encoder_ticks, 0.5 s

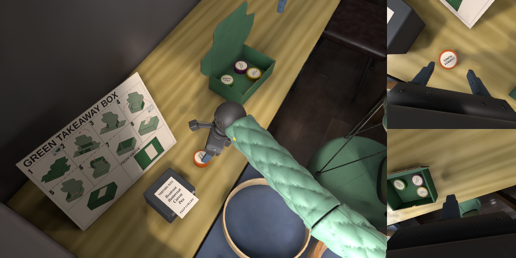R joints 104 38 -86 113 -75 97 -88, 670 -74 221, 0 0 -100, -28 -96 0, 0. L joints 121 75 -122 111 86 -74 43, 724 523 79, 25 3 -97, 13 -99 0, 78. Torso joints 469. Camera 574 997 976, 21 -49 -84, -92 -39 0
3237,2482,1067,3329,1193,3148,1046,0,3424,2901,664,3308,3029,1201,2536,78,469

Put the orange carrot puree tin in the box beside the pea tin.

3236,2483,1066,3329,1193,3148,1045,0,3435,2906,649,3303,3030,1205,2531,78,469
